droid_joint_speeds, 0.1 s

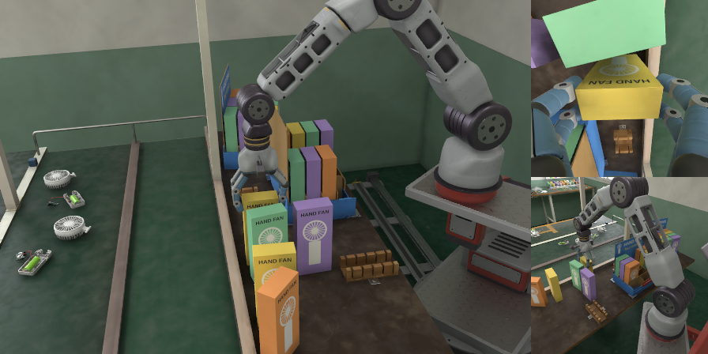R joints 32 33 98 0 49 7, 783 -302 178, 0 0 -100, 78 -63 0, 81, tips 18 -49 147, 18 48 147, -18 49 147, -18 -48 147. Torso joints 381. Base. Camera 1546 492 834, -62 -63 -47, -70 72 -4

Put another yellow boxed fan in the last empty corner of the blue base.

[0.01, -0.06, 0.03, 0.00, 0.03, -0.10, 0.47, 0.000, 0.000, 0.000, 0.000, 0.000, 0.000, 0.000, 0.000, 0.000, 0.000, 0.000, 0.000, 0.000, 0.000, 0.000, 0.00]
